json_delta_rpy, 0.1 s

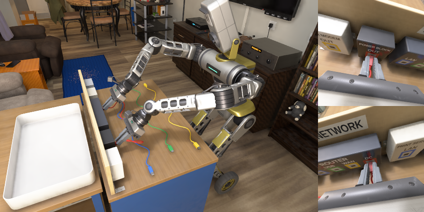R 694 -133 874, 76 -5 -65, -6 -100 0, 11. L 707 140 873, 76 -4 -65, -5 -100 0, 11. Base. Camera 850 802 1543, -37 -72 -59, -89 45 1

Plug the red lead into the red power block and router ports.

{"right": {"position": {"x": 3.0, "y": -0.3, "z": 0.1}, "grip": 0.00}, "left": {"position": {"x": 2.5, "y": -0.2, "z": -0.4}, "grip": 0.00}}
